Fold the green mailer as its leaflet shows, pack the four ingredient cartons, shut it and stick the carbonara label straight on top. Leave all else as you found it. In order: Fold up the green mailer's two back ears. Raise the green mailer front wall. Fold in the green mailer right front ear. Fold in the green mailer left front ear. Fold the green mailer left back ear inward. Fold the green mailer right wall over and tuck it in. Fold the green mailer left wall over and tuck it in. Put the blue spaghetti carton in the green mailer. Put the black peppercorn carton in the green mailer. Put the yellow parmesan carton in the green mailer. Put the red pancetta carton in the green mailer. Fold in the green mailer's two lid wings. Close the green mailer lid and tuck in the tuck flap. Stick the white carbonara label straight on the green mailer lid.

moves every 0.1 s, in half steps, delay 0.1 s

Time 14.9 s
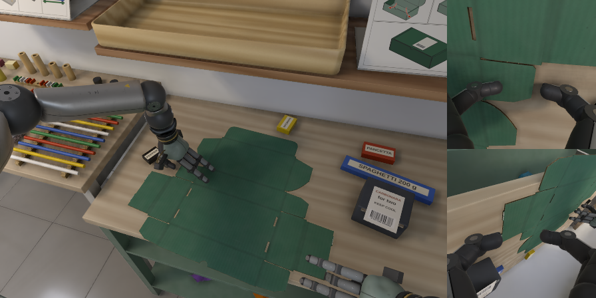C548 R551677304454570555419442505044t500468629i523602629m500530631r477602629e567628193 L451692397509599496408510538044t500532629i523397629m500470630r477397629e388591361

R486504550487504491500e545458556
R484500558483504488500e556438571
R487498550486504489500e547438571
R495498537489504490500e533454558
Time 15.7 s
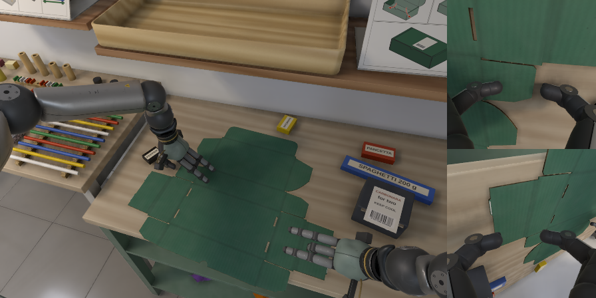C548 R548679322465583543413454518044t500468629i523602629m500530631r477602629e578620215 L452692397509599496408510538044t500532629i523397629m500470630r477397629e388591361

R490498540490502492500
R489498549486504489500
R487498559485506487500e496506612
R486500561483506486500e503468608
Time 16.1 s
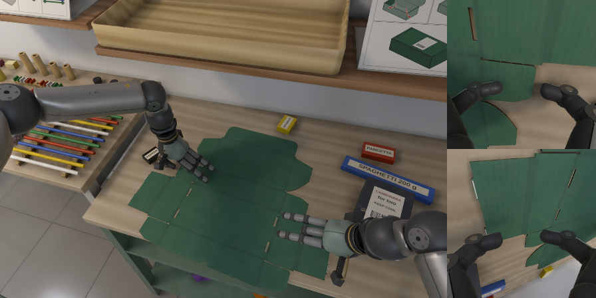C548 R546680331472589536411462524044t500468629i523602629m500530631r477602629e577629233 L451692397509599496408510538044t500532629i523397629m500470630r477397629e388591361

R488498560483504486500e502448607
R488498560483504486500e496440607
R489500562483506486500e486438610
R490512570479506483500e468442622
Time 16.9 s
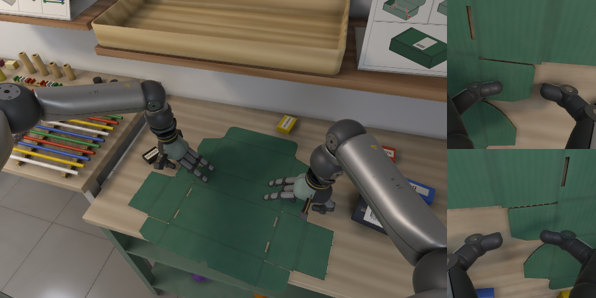C548 R544687359494599512408490538044t500468629i523602629m500530631r477602629e568609280 L451692398509599496408510538044t500532629i523397629m500470630r477397629e388591361

Re497500503
hold
hold
hold
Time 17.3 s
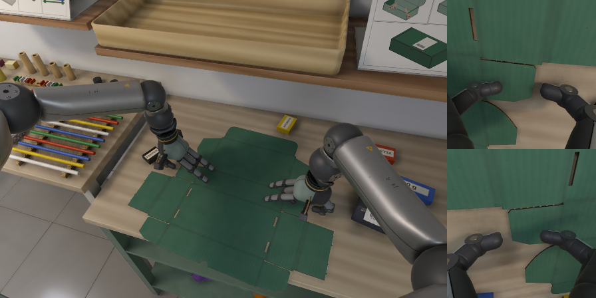C548 R544690359494599512408490538044t500468629i523602629m500530631r477602629e567608281 L451692397509599496408510538044t500532629i523397629m500470630r477397629e388591361

hold
R497498499
R497496499
hold
hold
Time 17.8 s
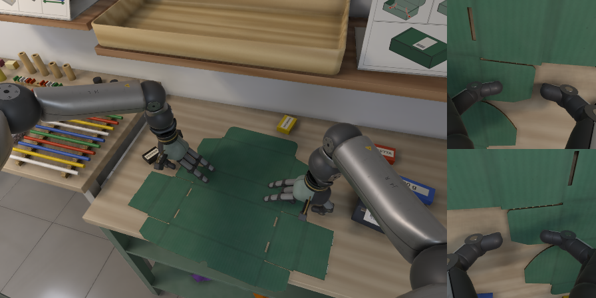C548 R544690359494599512408490538044t500468629i523602629m500530631r477602629e567608282 L451692397509599496408510538044t500532629i523397629m500470630r477397629e388591361

hold
R495514498e496498506 L501508497
R492528497e495496509 L505518496
R485522500e492496512 L512514492
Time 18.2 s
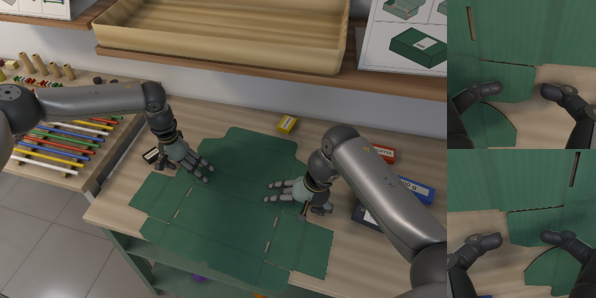C548 R543692359494599512408490538044t500468629i523602629m500530631r477602629e567608282 L452693397509599496408510538044t500532629i523397629m500470630r477397629e388591361

R478506505e490494516 L520506491
R475504507t500500501e488496517 L522506490
R477504508e489496514 L519506489
Rt500503501e492494512 L517504490t500498501
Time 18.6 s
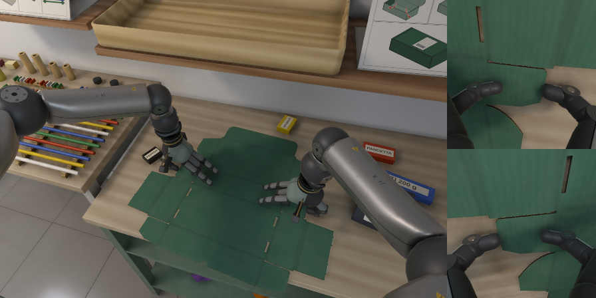C548 R540693360495599512408491538047t500465628i523602629m500530631r477602629e566606284 L455693396508600497408509538047t500535628i523397629m500470630r477397629e391592361

R486502504 L512502492t500495501
R488494503t500508501 L510494493t500492501
R488484503t500509501e497490503 L510484493t500491500
R486472504t500511500e496474511 L511474491t500489499
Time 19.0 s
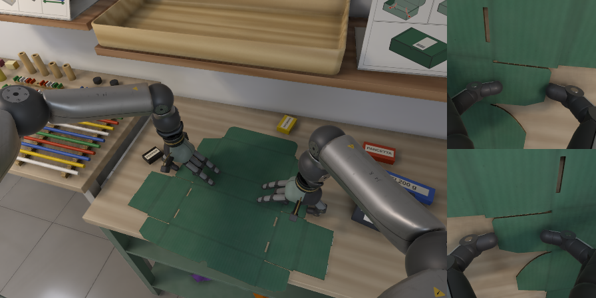C548 R540692360495599512408491538050t500462630i523602629m500530631r477602629e565604285 L456693396508600497408509538051t500539631i523397629m500470630r477397629e392592360

R482464504t500512498e495462513 L513464490t500487498
R472458506501492502500t500513497e490460518 L521458484498508496500t500486497
R462456508501484502500t500515496e485456520 L529456478499518498500t500485496e513494501
R448460511502462504500t500516495e478456525 L542462468499538498500t500483495e537476494
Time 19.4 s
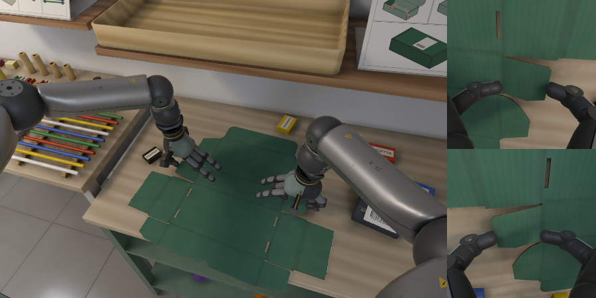C548 R538685361495599511407491535051t500461632i523602629m500530631r477602629e565597286 L457685395508600496409509541051t500539632i523397629m500470630r477397629e391588360

R436472509502440504500t500518495e474468529 L551476462498560496500t500482494e549468491
R432500509500424504500t500520494e469490534 L554500455497576497500t500481494e555484490
R432528505497416503500t500519495e466504537 L551528453495584498500t500483496e561500490
R442542498495414504500e467508535 L537540457496586500500t500492502
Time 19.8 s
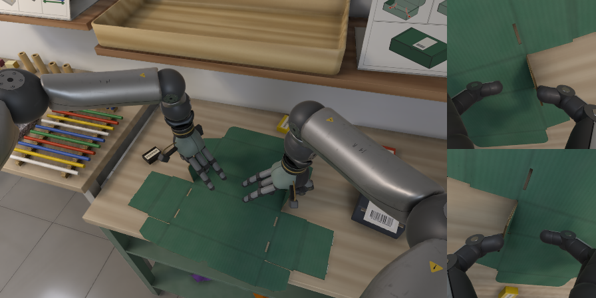C548 R527677363491599509401492491037t500475623i523602629m500530631r477602629e561588290 L466678388506600494436508576036t500523622i523397629m500470630r477397629e399581359

R451538494495414504500t500502505 L528530465497586499500t500499503
R459516497501420502500t500499503 L524514470501580497500t500503504
R468520493502426499500t500495504 L517520470502574499500t500506504
R476530496500446500500t500493504 L511530480500552500500t500508504
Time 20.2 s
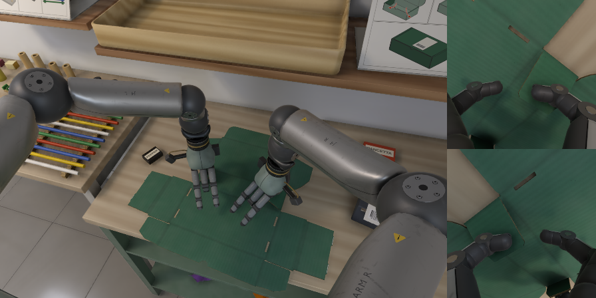C548 R518685363487599500424490435032t500479626i523602629m500530631r477602629e554588297 L472686381501600490492510599034t500521626i523397629m500470630r477397629e410581356

R486534502500468500500t500492504 L511534491500532500500t500508503
R493524503500486500500t500492503 L505524498t500508503
R496508500t500492502 L502508499t500507502
R497502497t500492502 L499502498500500500500t500507502
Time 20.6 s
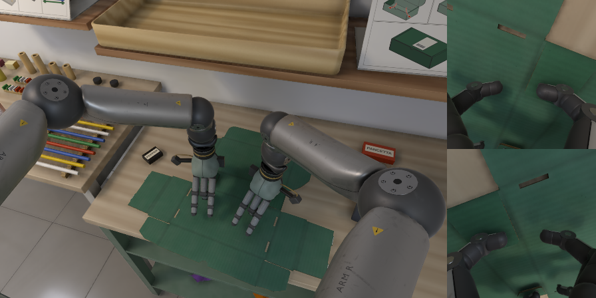C548 R515690363487599497440490421038t500473629i523602629m500530631r477602629e550590301 L474691380498600490513510599040t500527629i523397629m500470630r477397629e416583354

Rt500492502 Lt500507502
Rt500493502 Lt500507502
Rt500493502
R500500500t500493502m500501500 L497502499t500507502m500499500
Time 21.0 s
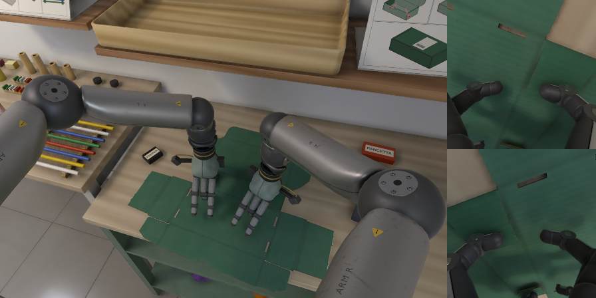C548 R515690363487599498440490421042t500469629i523602629m500530631r477602629e550590301 L474691379498600490514510599043t500531629i523397629m500470630r477397629e416583354

R498482496t500490505m500504503 L497490497t500511506m500496504
R495460494t500486510m500508507 L496476495500498500500t500515511m500492508
R492436486t500483513m500510511 L495466494500488500500t500519514m500491511
R487424475t500483514m500508512e512456483 L494462492503478501500t500517513m500493511
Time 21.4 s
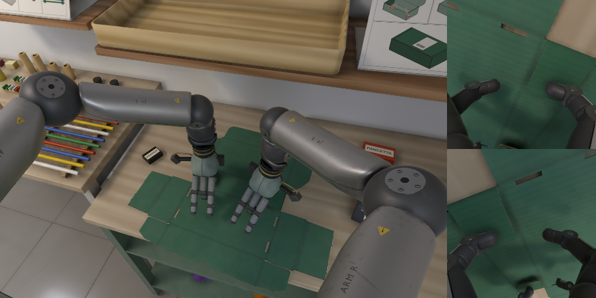C548 R515685362487599497440490421058t500459635i523602629m500535635r477602629e551588300 L474688379499600490512510599059t500541636i523397629m500464636r477397629e415581355

R481434454508502499500t500490509m500508509e529462467 L494468492503468501500t500515508m500489509
R477450436515506495500t500501503m500506505 L497474493503460501500t500510504m500488506
R478470422519508494500t500506500 L497480493503456503500t500508500m500487502
R474482419519508494500t500505499 L500482491503456503500t500508499m500488501
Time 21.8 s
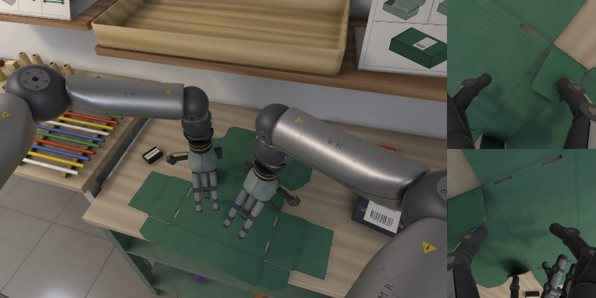C548 R510672352490599506437498422081t500447646i523602629m500545646r477602629e558580292 L474681378500600493486507599091t500559647i523397629m500451647r477397629e411579355

R466494421520506495500t500505499 L501486487503456503500t500508498m500488500
R459502424520506495500t500503499 L501490484503456503500t500504499m500490500e502500499
R450510428519506494500e502502499 L503498483503456503500
R444518435519508494500e479502527 L505504482503458503500t500499500
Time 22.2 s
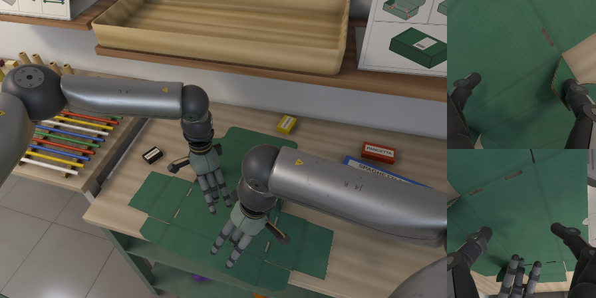C548 R503672335495598521433512427076t500452645i523602629m500546646r477602629e566580283 L474679375500600496454503589111t500567645i523397629m500438647r477397629e409578356

R440524441519508494500e462506548 L503510483503458503500
R439532444519508494500e440498567 L504514485505456502500
R451548454521508493500e424504579 L504514485505456502500
R465560466519506494500e412512577 L504512485503456503500e514510498
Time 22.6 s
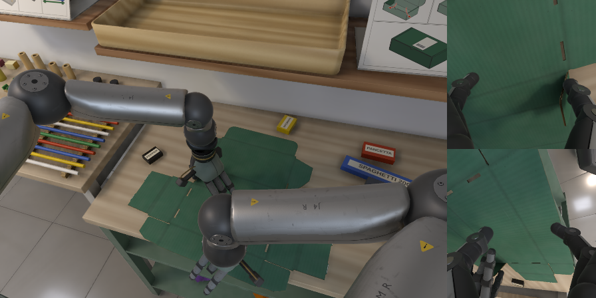C548 R491678323502593536430527434076t500453645i523602629m500546646r477602629e557580293 L476682372499600499428499569112t500566645i523397629m500436647r477397629e410581356

R482556480512504497500e436514553 L505512487503456503500e519504494
R494544492508502499500e468520526 L507512486505458502500e518508496
R504528505510504498500 L506512484503470501500e510508498
R508520514513504499500 L505514487501482502500e510510498
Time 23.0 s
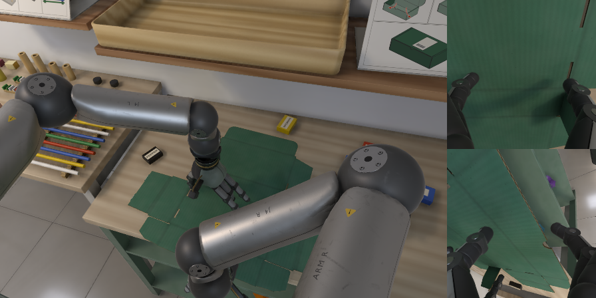C548 R488689321506589545429535439075t500453645i523602629m500546646r477602629e543583305 L477685369497600502410496544112t500566645i523397629m500436647r477397629e413583356

R510508526510504498500 L501520493e513520499
R512496532507502497500 L500528496500498500500e509526500
R509480520504500498500 L499534498e504522500
R504468505501502502500 L497534499
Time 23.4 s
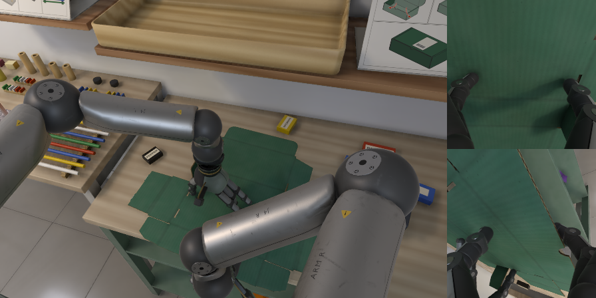C548 R491690326509586550429541443076t500453645i523602629m500547646r477602629e542585306 L478689368497600501408496539111t500566645i523397629m500436646r477397629e415586355

R504466500491508509500 L497534499
R507468506481514515500m500497501e560482453
R513464514473518519500e568482443
R516460521474518521500m500495500e558478443 Lm500500502
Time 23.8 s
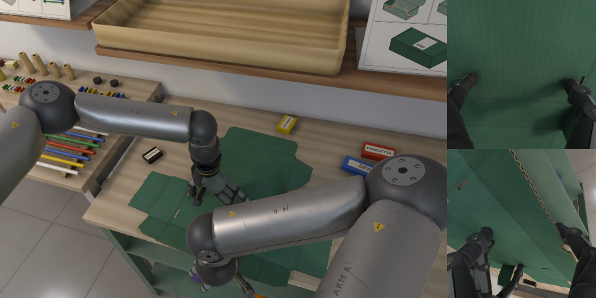C548 R492683327506591542422530445079t500453645i523602629m500549647r477602629e549581300 L478689368499600501408499539112t500566645i523397629m500436645r477397629e413587356

R520462528476520520500m500494500 Lt500499500
R520468535479520516500m500493500
R513480525487512510500m500493499 Lm500499502
Rm500492499
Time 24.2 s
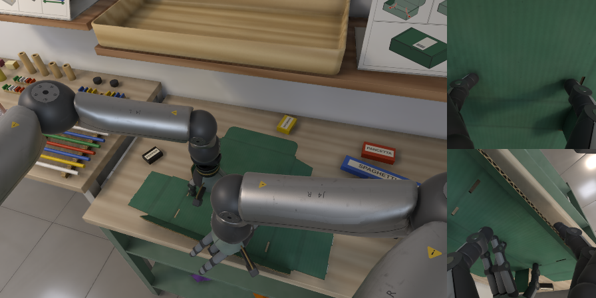C548 R495677332499596527413512453079t500453645i523602629m500549647r477602629e558577291 L478689368500600501408499539113t500567644i523397629m500436646r477397629e413587356

R502496505499502503500 Lt500498501
Rm500492499 Lm500499502
Rm500492499
R507496510496504502500m500492499 Lt500498501m500499502
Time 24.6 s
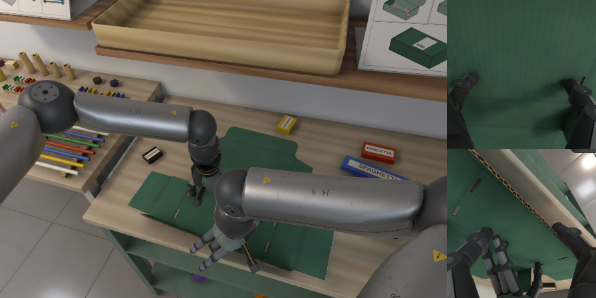C548 R496677332498597526412510454077t500453645i523602629m500548647r477602629e559577290 L478689368500600500408500539112t500566644i523397629m500436646r477397629e413587356

R515492528492510506500m500492499
R524492544491512509500m500491500 Lt500498501
R527500549 Lt500498501
R527508549 Lm500499502
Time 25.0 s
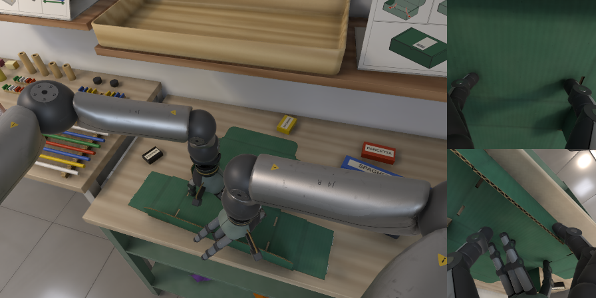C548 R499676338495598521409505458077t500453645i523602629m500548646r477602629e560577289 L478689368500600500408500539112t500566645i523397629m500436647r477397629e413587356

R526516548m500490500
R525526541501502497500e495508509 Lm500498501
R525532537503502497500m500489500 Lt500498501
R522532529505502496500m500488500 Lt500497501m500501501
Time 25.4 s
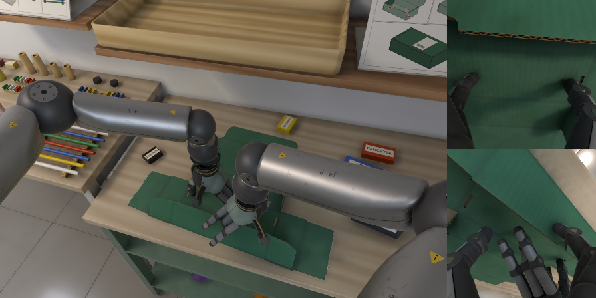C548 R503680347495598521409505458079t500453645i523602629m500549646r477602629e560580290 L478689368500600500408500539112t500566645i523397629m500436647r477397629e412587356

R515530519505502498500 Lt500494501i500503502m500507501r500503502
R510530517505504496500m500483501 Lt500492502i500507506m500511502r500507506
R508528514m500481502 Lm500510502
R503516507501502493500m500478502 Lt500494501i500506505m500507502r500506505
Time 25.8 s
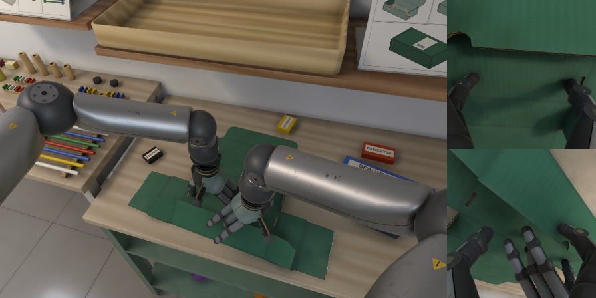C548 R505681349493597522410503457084t500453645i523602629m500554644r477602629e561582289 L478689368500600501408500539112t500566645i523401632m500437646r477401632e413587356

R498498496500494491500m500476503 Lt500495501i500506505m500505502r500506505
R495482485495480489500t500499500m500475502 Lt500496501i500503502m500504502r500503502
R489474472491464489500m500477501 Lt500497501i500501500m500503502r500501500
R488470464491462491500m500484500 Li500497497m500502502r500497497
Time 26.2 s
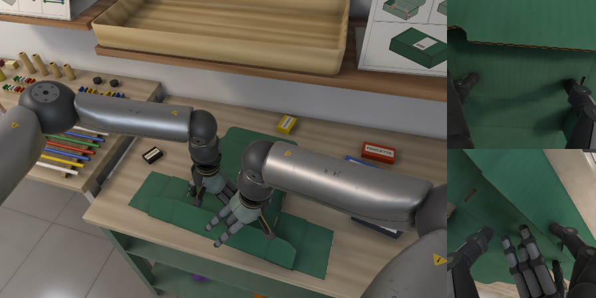C548 R503678346493598518416504446069t500453645i523602629m500540647r477602629e561580289 L478689368499600500408499539112t500566645i523407637m500437646r477407637e413587356

R490472454495478494500m500491499 Li500494495m500502501r500494495
R499472444497490497500m500497500e513474476 Lt500498500i500492494m500501501r500492494
R508470426495488498500m500501500e522472461 Li500492494r500492494
R518472413490482498500m500505500e527476453 Li500493494r500493494
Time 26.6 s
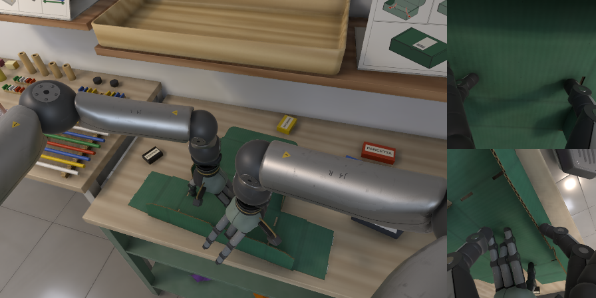C548 R502671335493599514425503433061t500452645i523602629m500531647r477602629e561574286 L478690368499600501408499539112t500566644i523406636m500436645r477406636e413587356

R525480410488476497500m500511500e531484448 Li500495496m500501502r500495496
R533486413486474498500m500513500e531490447
R535490412486474498500e530494445 Lt500498501
R535492412484474499500m500506499e528498446
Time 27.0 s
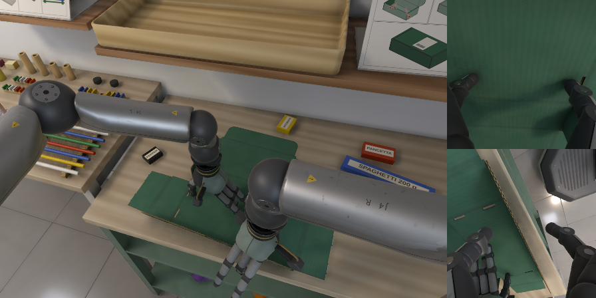C548 R507667316492600504438498421072t500452645i523602629m500542647r477602629e568570275 L478690368499600501408499539112t500567644i523401632m500437645r477401632e413587356

R535498412484474499500e526500446 Li500499499r500499499
R533520428486474498500 Li500499499m500500502r500499499
R526554460486474498500m500501500
R516574486486480498500 Lt500498501
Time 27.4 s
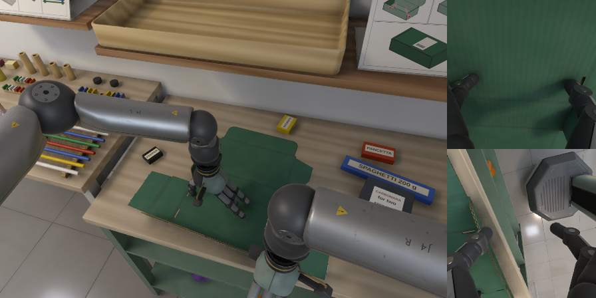C548 R514669298493600492455490411075t500452645i523602629m500545646r477602629e574571264 L478690368500600501408499539112t500567644i523400632m500437645r477400632e413587356

R507566501493490499500
R502544504
R501520502
hold
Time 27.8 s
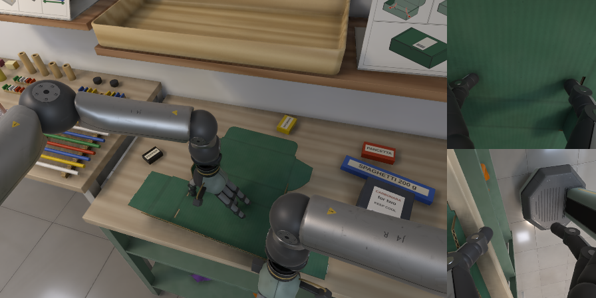C548 R516681297495599487461486409076t500452645i523602629m500546647r477602629e574579269 L478690368499600501408499539112t500567644i523401632m500437645r477401632e413587356

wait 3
R499500503
R500500504
hold
hold
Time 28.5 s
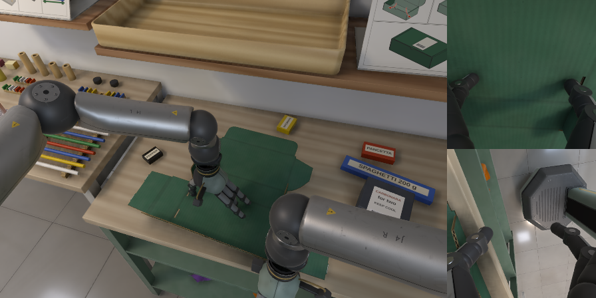C548 R516681298495599488461487409076t500452645i523602629m500546647r477602629e574579269 L478690368499600501408499539112t500567644i523401632m500437645r477401632e413587356

hold
R498466501507514501500
R494434505516528501500e513466450
R479436527522538501500
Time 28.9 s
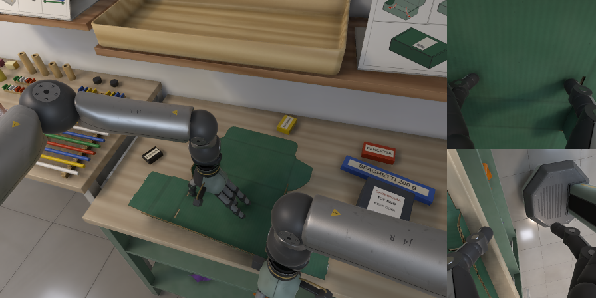C548 R516676298494599492455490411076t500452645i523602629m500546647r477602629e574578267 L478690368499600500408499539112t500567644i523401632m500437645r477401632e413587356

R462460552525544502500
R451484571527546501500
R450504573527546501500
R451516575528548503500
